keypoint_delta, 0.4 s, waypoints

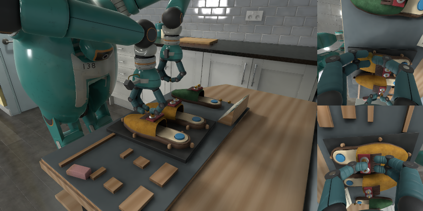R -32 290 554, 4 100 0, -83 3 56, 11, tips 0 -13 126, 12 16 131, -12 15 130. L 47 259 770, -1 100 0, 84 1 -54, 4, tips 0 12 129, 12 -11 131, -12 -6 129. Base. Camera 1192, 0 43 90, 100 0 0

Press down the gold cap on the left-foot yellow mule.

R499508498514501489474500515t500476512i500509500m500510500 L502498494495500502503500497t500497499i500505497m500500500 B500500500
